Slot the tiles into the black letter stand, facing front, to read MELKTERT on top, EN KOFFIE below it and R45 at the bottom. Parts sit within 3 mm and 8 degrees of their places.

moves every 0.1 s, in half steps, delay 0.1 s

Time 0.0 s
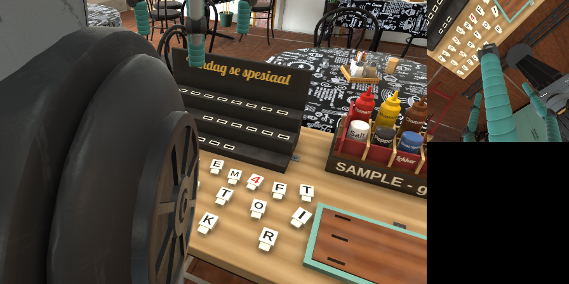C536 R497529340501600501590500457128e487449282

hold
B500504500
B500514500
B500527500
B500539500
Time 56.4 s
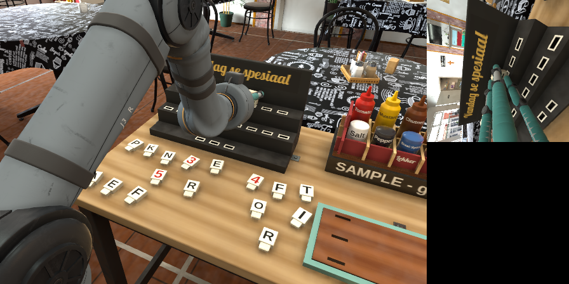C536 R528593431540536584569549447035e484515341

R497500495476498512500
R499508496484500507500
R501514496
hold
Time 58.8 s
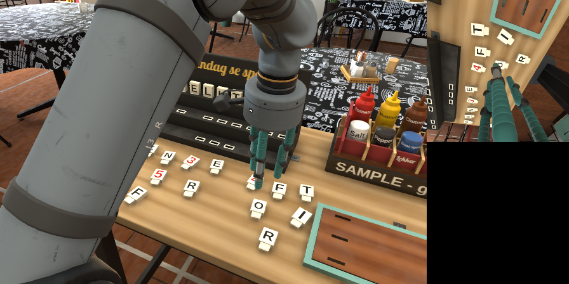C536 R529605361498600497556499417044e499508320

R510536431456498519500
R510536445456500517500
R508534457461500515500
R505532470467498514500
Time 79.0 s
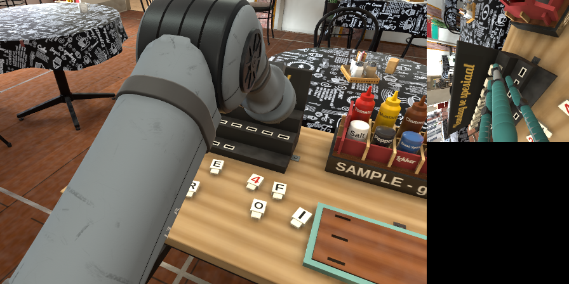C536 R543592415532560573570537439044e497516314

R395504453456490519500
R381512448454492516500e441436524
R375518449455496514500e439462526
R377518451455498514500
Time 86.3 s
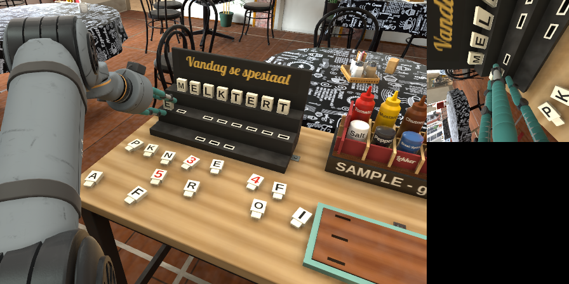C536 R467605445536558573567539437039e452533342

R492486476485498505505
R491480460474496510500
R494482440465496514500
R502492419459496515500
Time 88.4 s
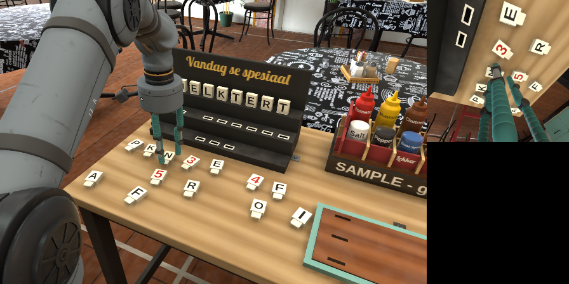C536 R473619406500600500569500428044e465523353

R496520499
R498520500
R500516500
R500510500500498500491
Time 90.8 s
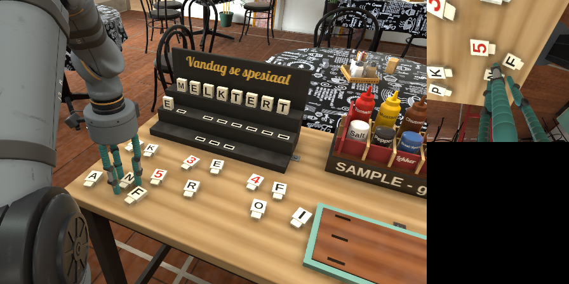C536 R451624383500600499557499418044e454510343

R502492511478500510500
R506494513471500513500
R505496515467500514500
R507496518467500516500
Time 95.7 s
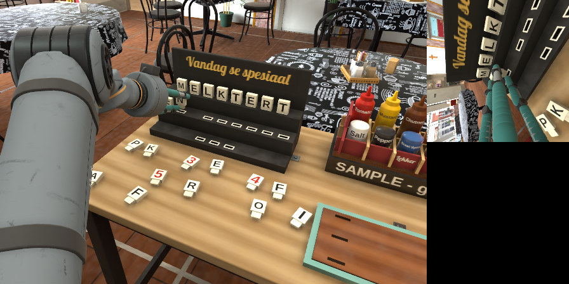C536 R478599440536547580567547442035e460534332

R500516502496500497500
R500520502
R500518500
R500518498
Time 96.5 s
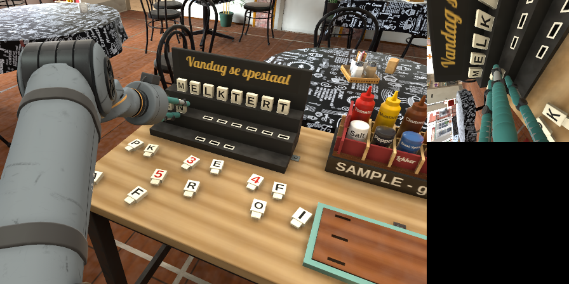C536 R478605441536548580568545442035e459539333

R502502498500500500510
R502502498498500500504
R501498496494502501500
R492492490489506504500
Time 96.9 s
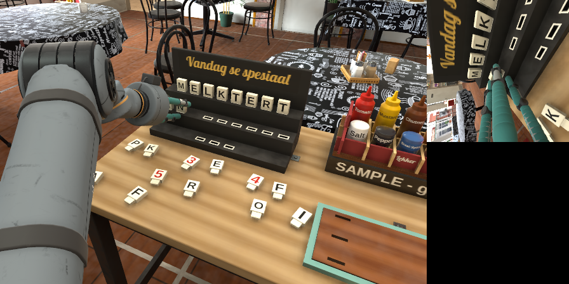C536 R478606440536549579568545442045e460538333

R484484477476510508500
R477476459461514515500
R464484441452512520500
R448504426447506523505
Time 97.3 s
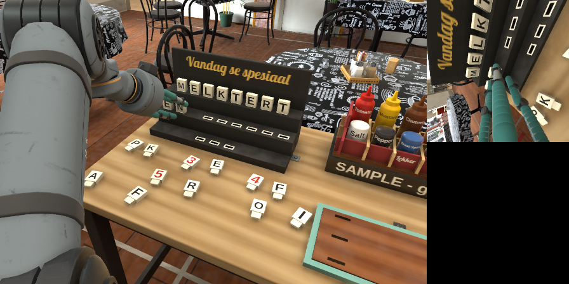C536 R475602434537567565559537428039e456518338

R443522423447500525500
R447538432448494527500
R457548446448486527500
R466550461449480525500
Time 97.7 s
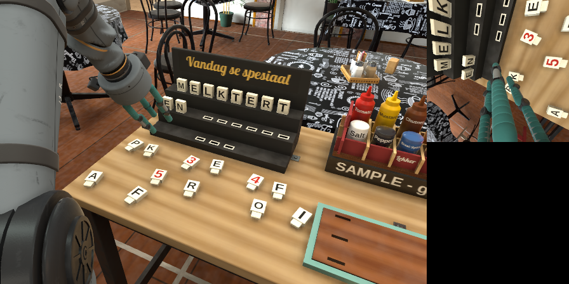C536 R464608419521591535556518419044e453511344

R476544475453476522500
R486538485462476520500
R495532493471480515500
R498522498482486509500
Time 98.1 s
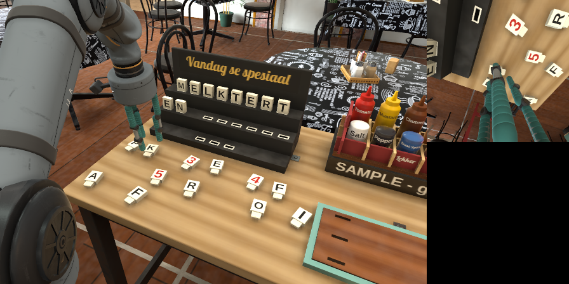C536 R460617414503600506567503426044e455524356

R498512498491490503500
R500506498
R502502500500500500500
hold
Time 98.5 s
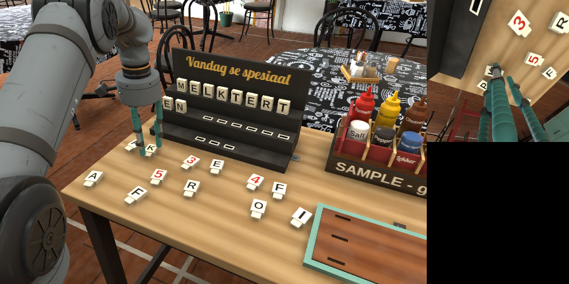C536 R460619413500600500571500430044e456527358

hold
hold
hold
hold
R500510500
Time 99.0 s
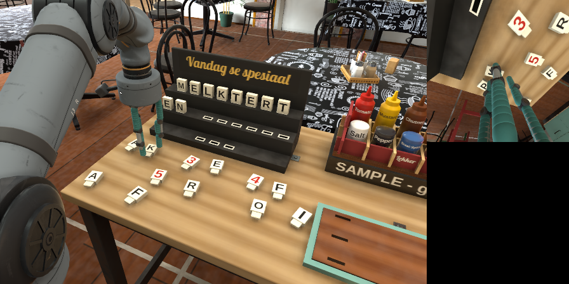C536 R460619414500600500571500430044e456528358

R500520500
R500524500
R500518500
R500510500
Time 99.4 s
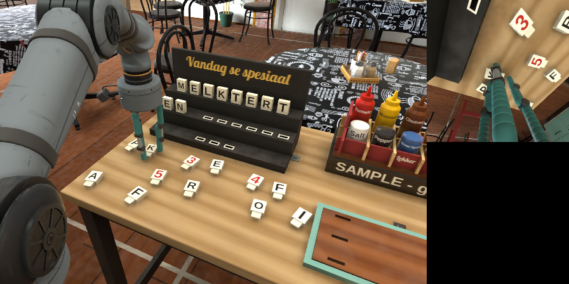C536 R460624414500600500571500430044e456530359

hold
hold
R500500500500500500491
hold
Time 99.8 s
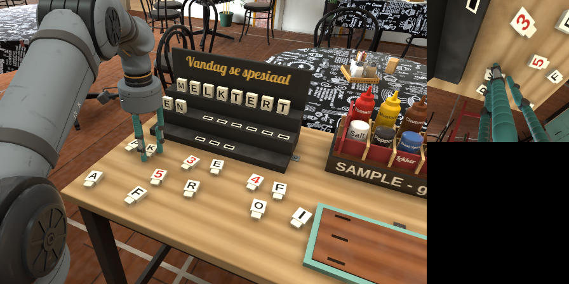C536 R460624414500600500571500430044e456530359

hold
hold
R500498500500500500490
R500490500
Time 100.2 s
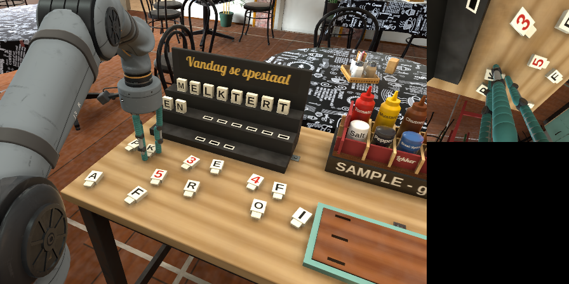C536 R460624414500600500571500430036e456530359

R499480496
R492474476500504500500
R486474451500510500500
R479482425498514500500
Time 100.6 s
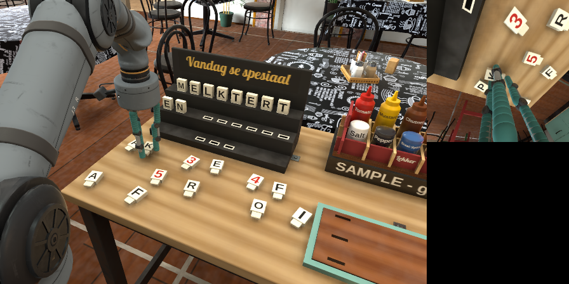C536 R458619408500600501569500427035e456522354

R474490408498516500500
R474500408498516500500e498450443
R477508415498514502500
R483518436496510501500
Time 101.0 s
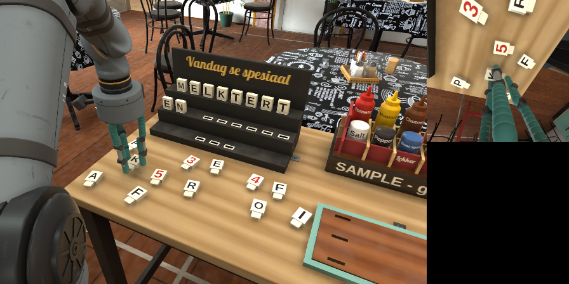C536 R452619389500600501560501420035e455510342

R489524457496508501500
R494526479
R497520491500502500510
R500510498500500500509
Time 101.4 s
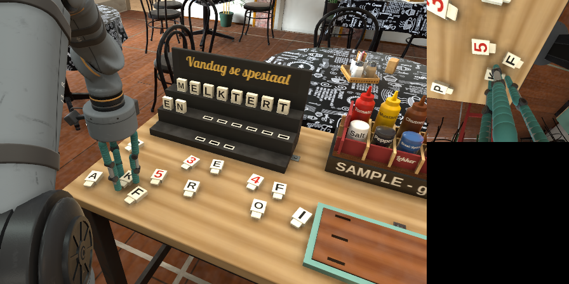C536 R450624383500600500557500418036e454510341

hold
hold
hold
R502498502493500503500
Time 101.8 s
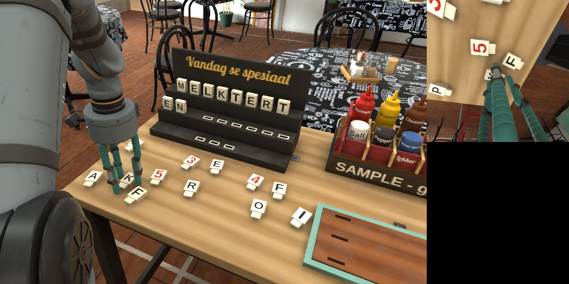C536 R450624383500600500557500418044e454510341

R501494504487500506500
R503494509478500510500
R504492513471500515500
R505494515467500516500
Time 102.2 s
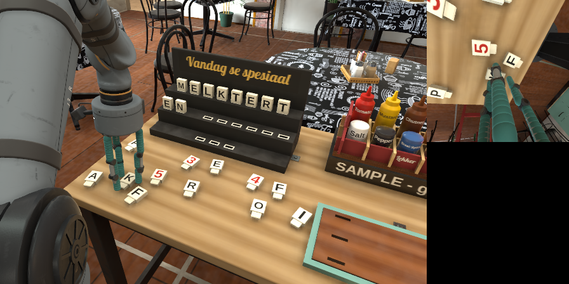C536 R451622385492598484557491418044e457517349

R507498518467500514500
R505502515469500513500
R504502511474500512500
R503502507482500509500
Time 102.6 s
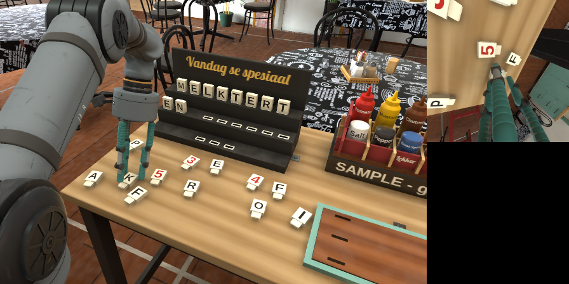C536 R453622388482591462559479422044e458536361

R501502504489500506500
hold
hold
hold
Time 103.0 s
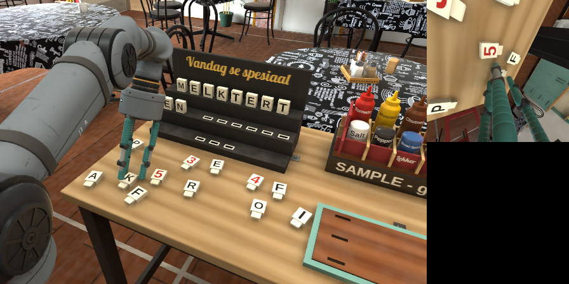C536 R453622389479588458559477423044e458543364

R500500500500500500491
hold
hold
hold
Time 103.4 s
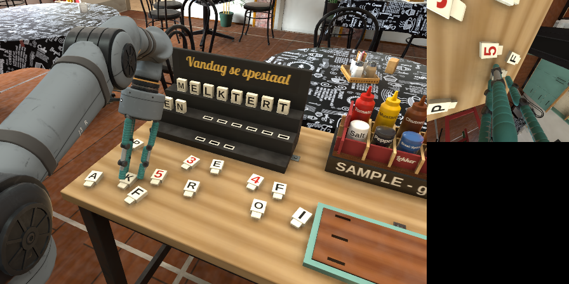C536 R453622389479588458559477423037e458543364

R502498500500500498490
R502492500505500497500
R504482501511500496500
R513468506524500488500
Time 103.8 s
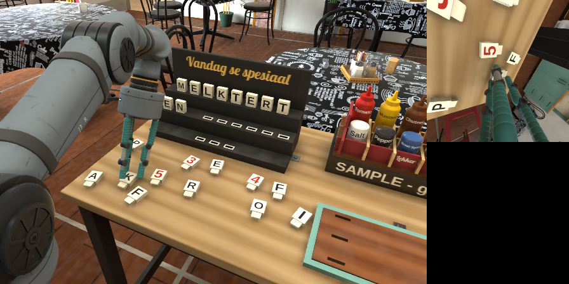C536 R453620389481590461559478422035e458537362

R522456512538500482500
R534446524546500480500
R551440535551500477500
R566442548551500475500
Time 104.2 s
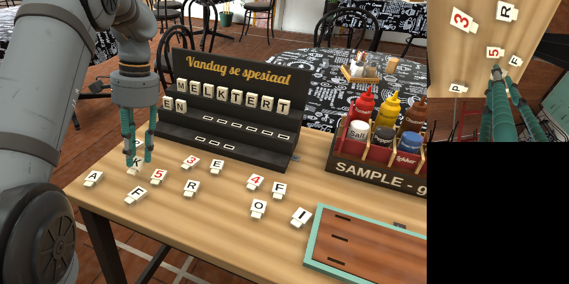C536 R461609394497600493557496418035e459512346

R575446558551498475500
R579450567553498475500
R579456569553500475500
R573466568549500476500
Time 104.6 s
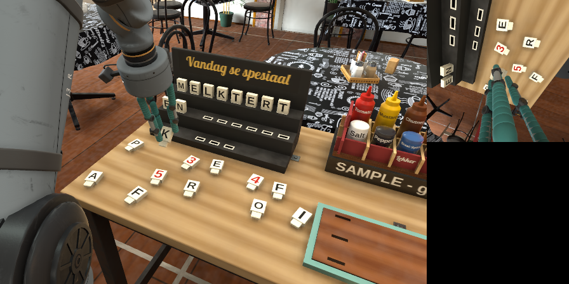C536 R478598407516594532558517420035e463501333

R566474565544500479500e520500479
R556482561540500481500e525518486
R546492551536498482500e527534485
R534498547535498484500
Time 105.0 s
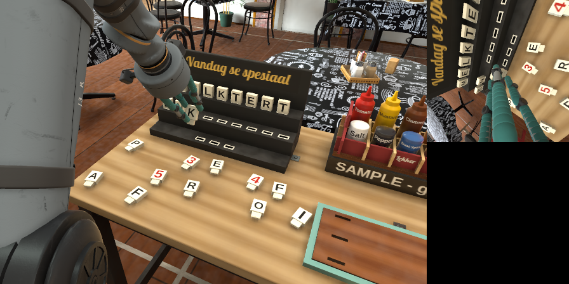C536 R490594419528577557562531428035e468504329

R530502546535498484500
R530508546538498482500
R527514543540498483500
R514516533533498488500
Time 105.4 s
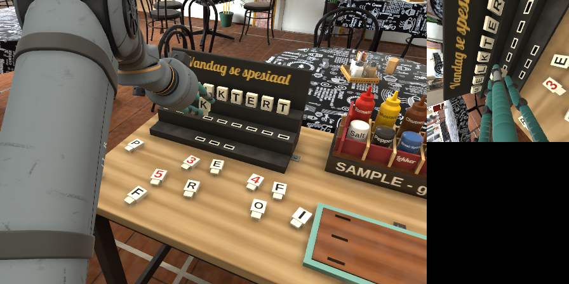C536 R496596429536556575567541437035e471524324

R507514519522498490500
R504512509
R504512503
hold
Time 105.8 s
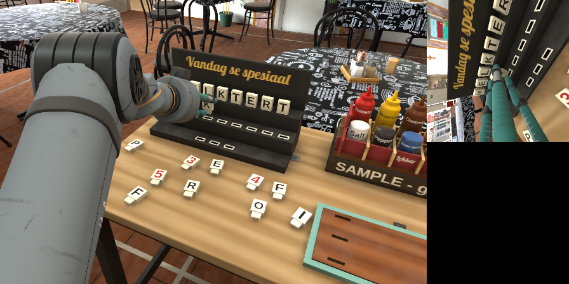C536 R497599431537547580569544442035e471534322

R502504502
hold
hold
hold
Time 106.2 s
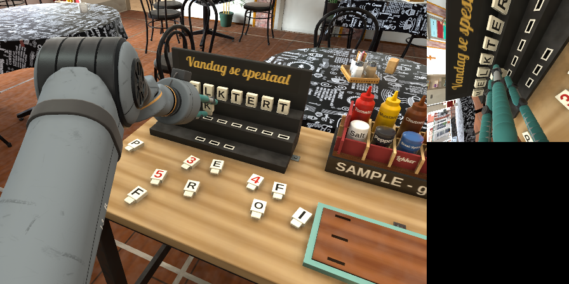C536 R497599432537547580569543442035e471535322

R500508500500500502500
R500516500499500504500
R500520502
R500518500
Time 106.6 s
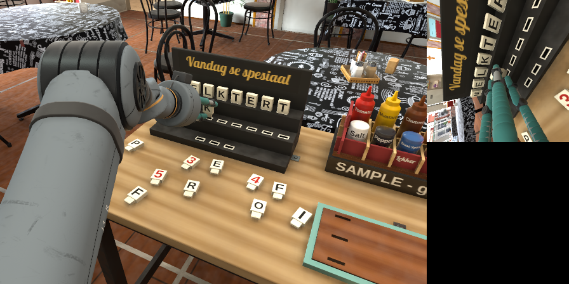C536 R497602432537548580568544442035e471536323

R500518500
R500518500
R500512500
hold
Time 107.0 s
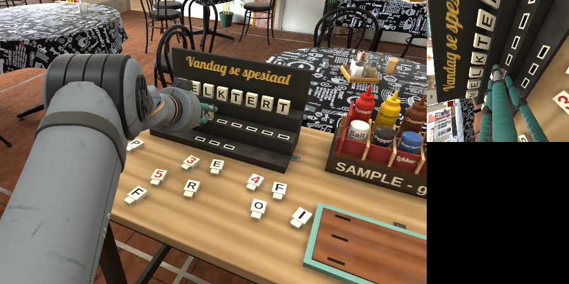C536 R497605432537548580568544442035e471539323

hold
hold
R502502500500500500510
R502502500500500500504
R500500498
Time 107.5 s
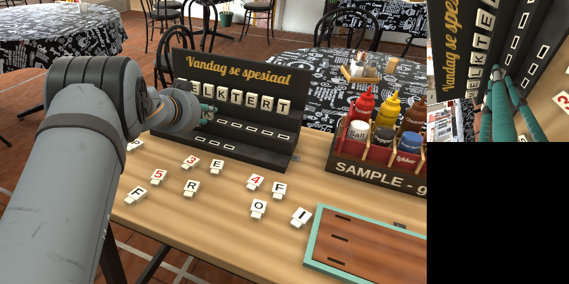C536 R497605432537548580568545442039e471540323

R497494493495506503500
R495488485489512506505
R493484468478518510500
R499482449467526514500
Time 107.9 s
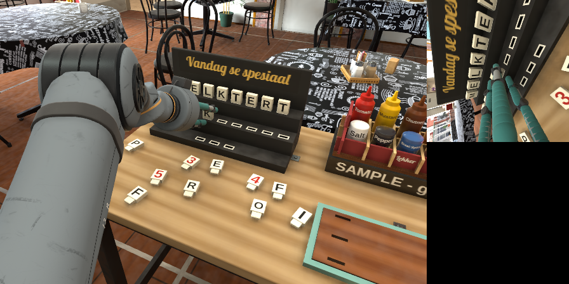C536 R497604429539554575563543436041e469530326

R513484427462528520500
R526492409459526523500
R543500394459520527500
R552508389458516531500
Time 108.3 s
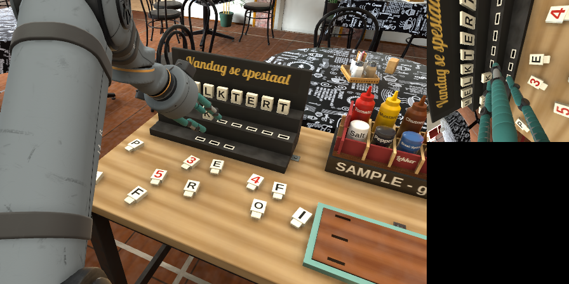C536 R501601412541577550544532416044e471509327

R558514394458510531500
R554518400459502533500
R554520404461494534500
R557522411461488534500
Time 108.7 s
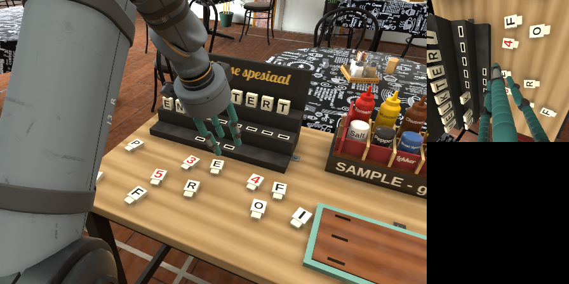C536 R513604389523595523534514407044e484504325

R553526420460484531500
R547528429460478529500
R541528442463474526500
R537528452466470522500
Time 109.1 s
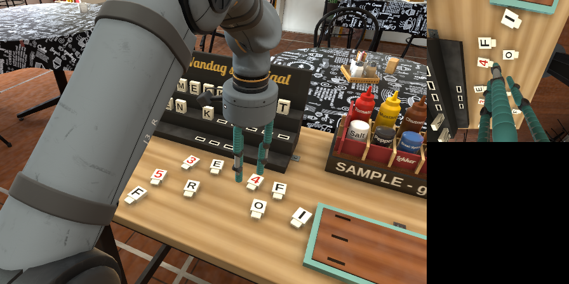C536 R524610372499600496545497411044e498516330

R529530465468470519500
R518530477473474513500
R508524489481482507500
R503516494487488502500
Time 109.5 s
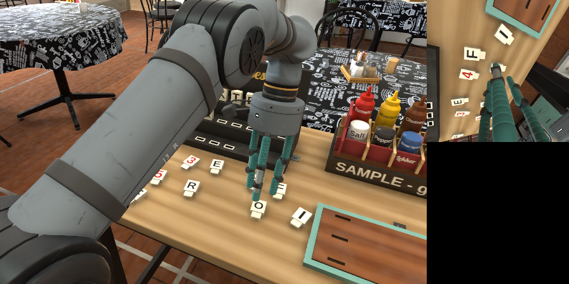C536 R529615366489596474563487424044e503534340

R502510498494494501500
R502506500
R500504500
hold
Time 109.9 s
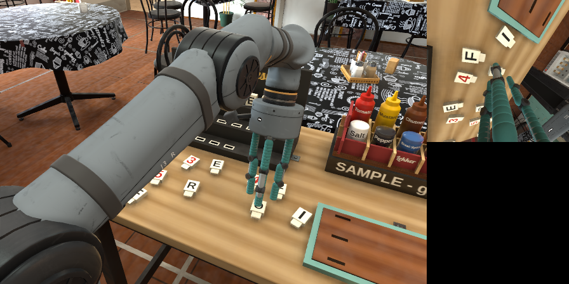C536 R529617366489595470566484427044e503538342

hold
hold
R500512500
R500522500
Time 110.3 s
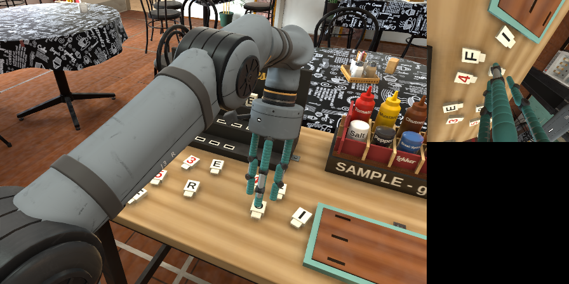C536 R529618365489595469566484427044e503538342

R500524500
R500518500500500500491
R500510500
hold
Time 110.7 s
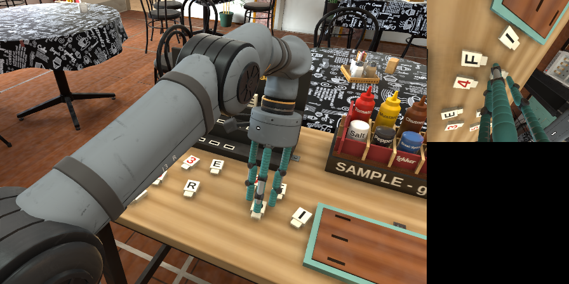C536 R529622365489595469566484427037e503540342

hold
R500498500500500500490
R500492502502498498500
R499484504509496496500
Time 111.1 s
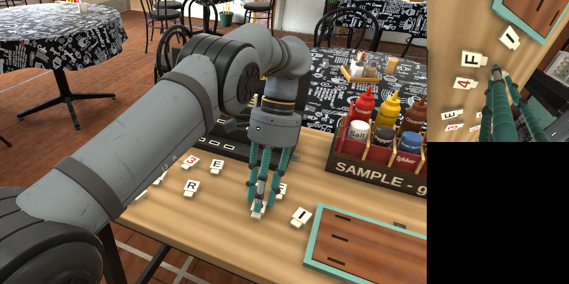C536 R529622366490595470566484427036e503539342

R494474509522492492500
R489464516534490490500
R478454531543490489500e477396423
R468450545549490488500
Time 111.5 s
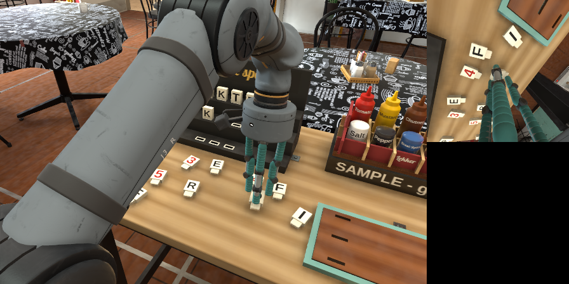C536 R526615370499600492571494429035e499518330

R461448560553492489500
R457448571552494491500
R455452581552496491500
R456458588552498491500
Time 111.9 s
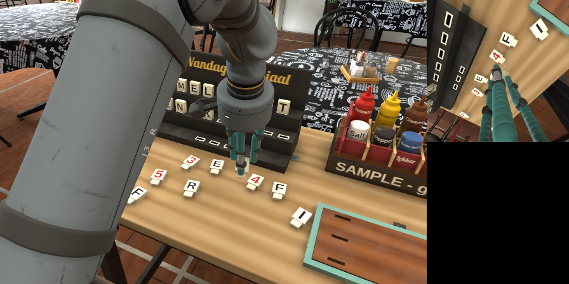C536 R517604385508595530574515435035e491504316

R459462590553502489500
R461466595555506489500
R464474597553508489500
R470480598553512489500
